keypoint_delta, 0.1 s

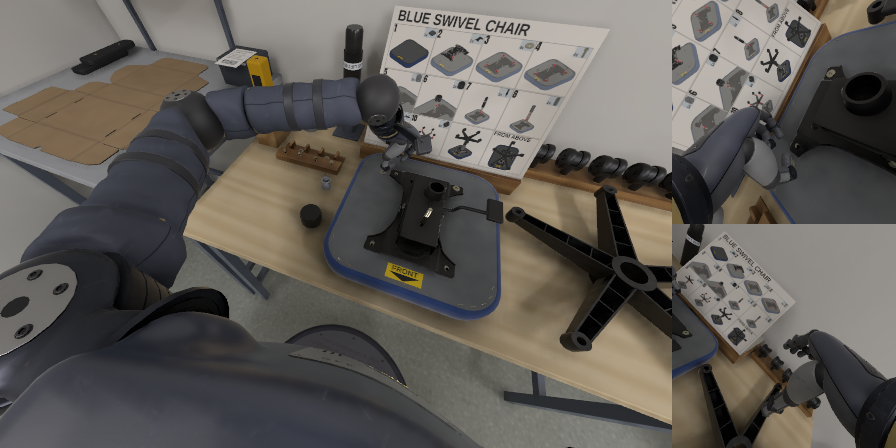R 525 194 222, 1 94 35, 2 -35 94, 94, tips 15 -8 124, 21 101 125, 4 101 125, -13 102 122, -27 99 105. L 149 389 433, -5 100 8, -81 1 -59, 13, tips 17 -27 106, 17 -67 108, 7 -44 74, -10 -40 66, -22 -39 59. Base. Head 21 57. Camera 470, 0 84 55, 100 0 0

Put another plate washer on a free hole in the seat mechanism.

R500500500500501496500498504t500500500i500500500m500500500l500502499 L488491505503501486506501497t500500500i500500500m500500500r500500500l500500500 B500500500 E499500
